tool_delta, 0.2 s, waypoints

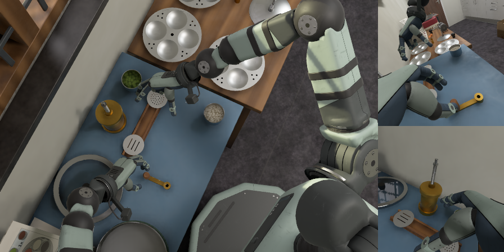R -74 1143 330, -23 82 -52, -91 1 41, 81, tips 13 -11 103, 20 89 104, 5 90 105, -9 34 55. L -111 1169 147, 42 90 -7, -28 5 -96, 36, tips 13 -15 104, 20 -63 105, 5 -63 105, -8 -34 56. Base. Camera 1272, 1 97 23, 100 -1 0

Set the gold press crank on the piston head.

R500500500t500499500i500500500m500500500r500500500 L517495534486496524501t500500500i500500500m500499500r501500500 B500500500
